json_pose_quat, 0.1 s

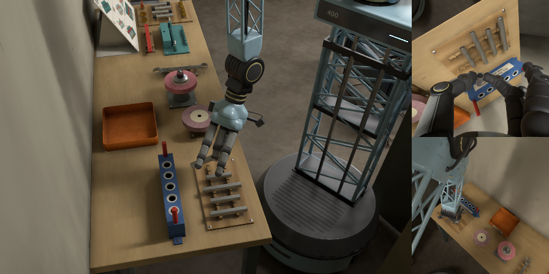R 619 -115 986, 39 2 -92, 84 39 37, 11, tips 0 -19 175, 30 98 175, 0 15 177, -30 102 174. Camera 1247 427 1884, -51 -48 -71, -68 73 -1
{"arm": {"position": [0.619, -0.115, 0.986], "rotation": [0.161, 0.538, 0.819, 0.119], "gripper": 0.011, "thumb": [0.000, -0.019, 0.175], "index": [0.030, 0.098, 0.175], "middle": [0.000, 0.015, 0.177], "ring": [-0.030, 0.102, 0.174]}}

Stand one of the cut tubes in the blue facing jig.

{"arm": {"position": [0.658, -0.106, 1.005], "rotation": [0.091, 0.589, 0.785, 0.168], "gripper": 0.000, "thumb": [0.000, 0.003, 0.165], "index": [0.030, 0.094, 0.176], "middle": [0.000, -0.018, 0.159], "ring": [-0.030, 0.108, 0.170]}}
